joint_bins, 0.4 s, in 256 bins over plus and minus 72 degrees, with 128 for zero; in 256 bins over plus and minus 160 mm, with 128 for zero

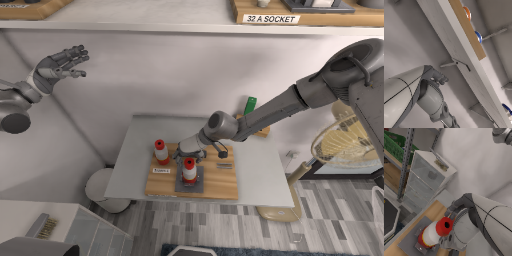R joints 88 29 -125 96 -17 8 90, 475 59 184, 1 0 -100, -18 98 0, 51, tips 13 17 134, 25 84 136, 7 84 135, -11 44 71. L joints -57 128 15 121 104 60 86, 584 396 540, 43 -90 10, -90 -43 -3, 104, tips 9 10 133, 25 -112 135, 7 -113 135, -11 -113 131. Torso joints 918. Camera 132 11 816, 63 7 -77, 11 -99 0

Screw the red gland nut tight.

127 109 135 89 110 202 76 125 128 128 128 128 128 128 128 128 128 128 128 128 128 128 128 128 128 128 128 255 128 128 128 128 128 128 128 128 128 128 128 128 128
